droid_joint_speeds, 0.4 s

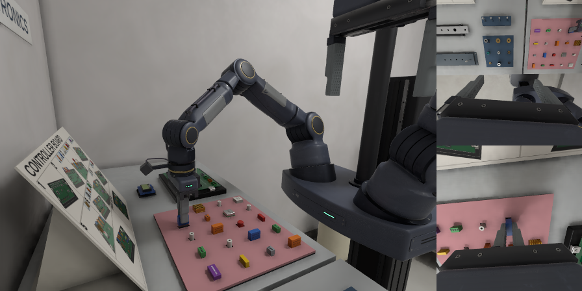R joints -12 59 8 70 -30 61 28, 573 -51 29, 0 0 -100, 10 -99 0, 12. L joints -11 4 -4 81 -20 98 4, 392 291 358, 0 0 -100, 0 -100 0, 110. Torso joints 530. Base. Camera 686 510 347, -35 -91 -21, -94 35 1

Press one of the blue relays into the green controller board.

[0.17, -0.36, 0.00, 0.25, 0.03, 0.05, -0.19, 1.00, 0.00, 0.00, 0.00, 0.00, 0.00, 0.00, 0.00, 0.00, 0.000, 0.000, 0.000, 0.000]
